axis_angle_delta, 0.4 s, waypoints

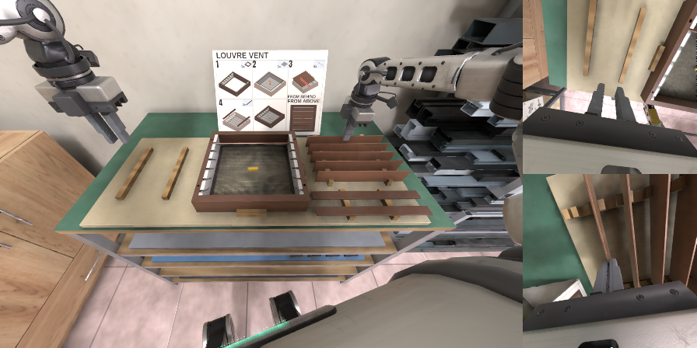R 512 -458 67, 0 0 -100, -96 28 0, 2. L 522 194 200, 0 0 -100, -29 -96 0, 20. Base. Head -17 49. Camera 115 -23 442, 63 -19 -75, -29 -96 0

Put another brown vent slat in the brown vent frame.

right position: 0.0 0.0 1.9; gripper: 0.0
left position: 0.0 0.0 0.0
base: 0.0 0.0 0.0
